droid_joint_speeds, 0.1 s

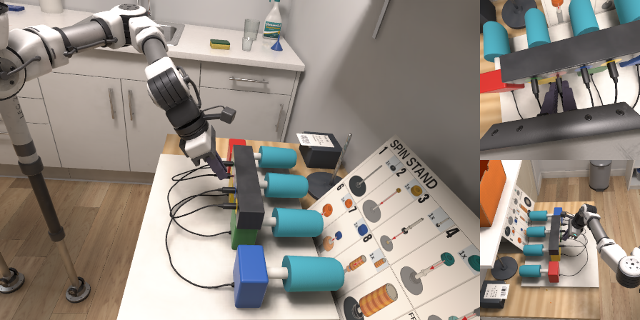R joints -70 97 92 133 118 76 101, 706 44 137, 52 9 -85, 18 -98 0, 11. Torso joints 599. Camera 756 -500 553, -2 82 -57, 99 11 13

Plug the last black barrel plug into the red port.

[0.04, -0.01, 0.01, -0.13, -0.02, -0.04, 0.09, 1.00, -0.001]
